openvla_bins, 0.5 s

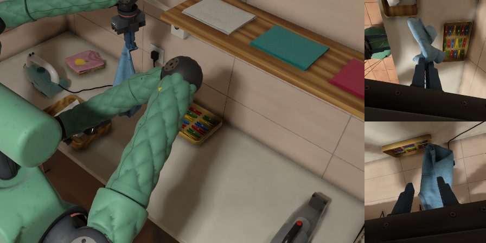R -302 -16 1613, 55 -19 81, -78 -47 41, 45. L -190 -280 1549, -4 70 72, 82 -39 42, 4. Base. Camera 1340, 8 -73 -68

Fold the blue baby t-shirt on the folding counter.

127 126 129 130 129 127 105 128 132 130 126 133 137 13 128 128 128
